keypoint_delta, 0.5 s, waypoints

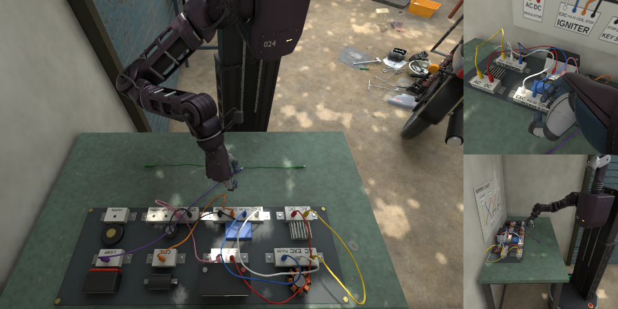R 12 516 279, 46 88 10, -7 15 -99, 9, tips 14 24 91, 14 55 92, 6 36 62, -8 33 55, -18 32 50. Base. Camera 636, 0 83 56, 100 0 0

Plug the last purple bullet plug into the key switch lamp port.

R488490556486507502501500493t500499500i500500500m500500500r500500500l500500500 B500500500
